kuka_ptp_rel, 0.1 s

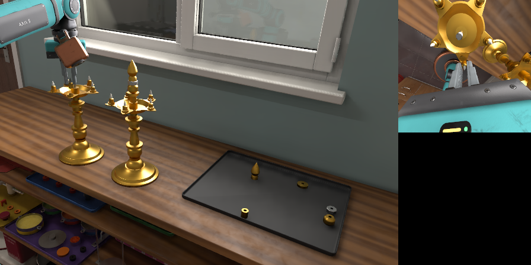R joints 7 -15 97 -1 99 148, 481 -54 307, 0 -1 -100, 42 -91 1, 13. Base. Camera -473 -572 622, 90 9 -42, 13 -99 6

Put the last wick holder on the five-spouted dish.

PTP_REL {A1 -0.01, A2 -0.01, A3 0.12, A4 0.00, A5 -0.11, A6 0.01}
GRIP(0.0)
